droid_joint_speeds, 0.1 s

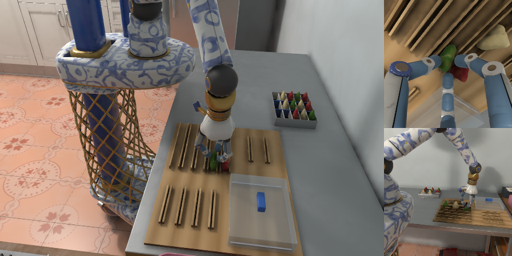R joints 55 51 -1 91 7 45 -76, 345 -391 61, 0 13 -99, 97 25 3, 24, tips 0 -20 147, 18 10 147, -18 10 146. Torso joints 579. Base. Camera 354 -1044 629, -10 80 -60, 99 13 2

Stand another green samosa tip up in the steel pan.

[0.04, -0.02, 0.02, 0.08, 0.03, -0.12, -0.02, 0.90, 0.000, 0.011, 0.001, -0.011, -0.003, 0.002, 0.010, -0.005, 0.001, 0.000, 0.000, 0.000, 0.00]
